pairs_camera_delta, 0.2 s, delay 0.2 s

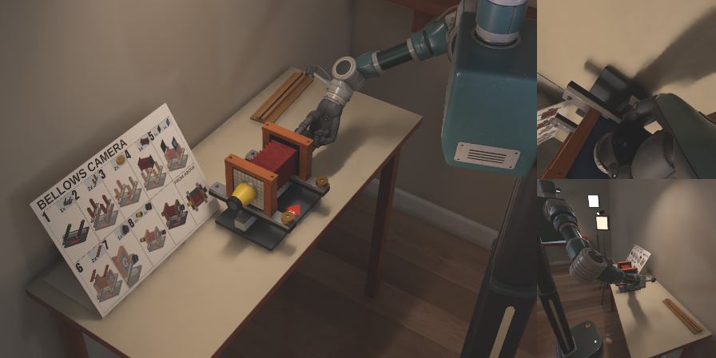R 77 -93 1831, -60 52 -60, 0 75 66, 41, tips 15 17 124, 25 72 125, 6 73 125, -10 43 56, -22 42 51. Base. Camera 1293, 0 -74 -67

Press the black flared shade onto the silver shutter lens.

position x=+0 y=+0 z=+0 rotation rx=-0.3 ry=+0.0 rz=+0.2 grip=+6 thumb thumb_x=+0 thumb_y=-3 thumb_z=+0 index index_x=+0 index_y=+3 index_z=+0 middle middle_x=+0 middle_y=+3 middle_z=+0 ring ring_x=+0 ring_y=-1 ring_z=+0 little little_x=+1 little_y=-1 little_z=+1 | base forward=+0 left=+0 turn_left=-0.1
